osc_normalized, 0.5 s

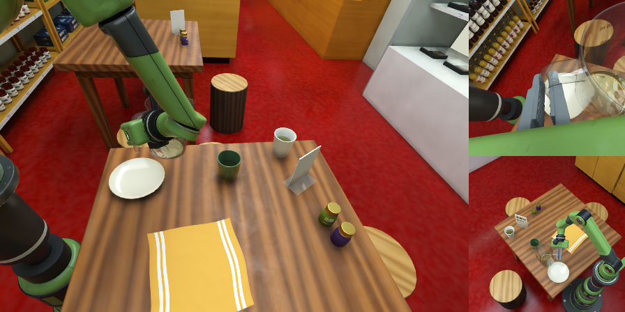R 256 170 206, -59 59 -54, 76 63 -14, 9. Camera 409 -307 593, 16 68 -71, 99 -15 8

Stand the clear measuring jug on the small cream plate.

[-0.388, -0.332, -0.223, 0.156, -0.151, 0.518, 0.99]
